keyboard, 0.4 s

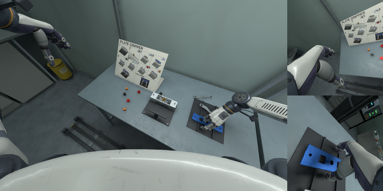R 406 604 213, -19 96 18, -71 0 -71, 80, tips 15 0 124, 24 95 125, 7 94 125, -10 39 65, -22 39 59. L -331 214 354, 0 100 0, -1 0 -100, 96, tips 15 12 123, 21 -106 124, 4 -106 125, -13 -107 122, -28 -104 102. Camera 627, 0 82 58, 100 0 0

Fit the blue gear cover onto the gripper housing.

R> a2 s3 x1 index 0 -1 0
